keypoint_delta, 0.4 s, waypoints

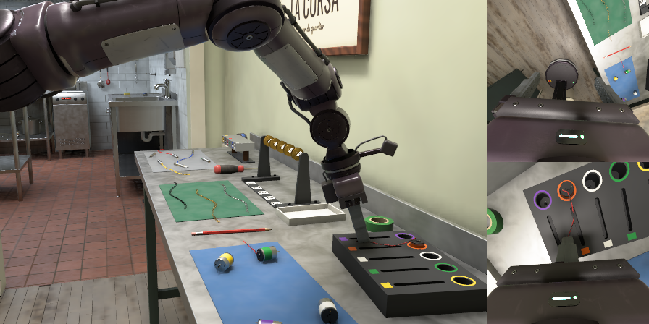R 217 303 825, 31 95 -4, -12 0 -99, 0. L -312 -42 1061, 0 100 0, 94 0 -34, 110. Camera 353, 0 20 98, 100 0 0

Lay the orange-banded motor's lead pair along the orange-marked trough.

R498499500501499500501499500 L500500500500500500500500500
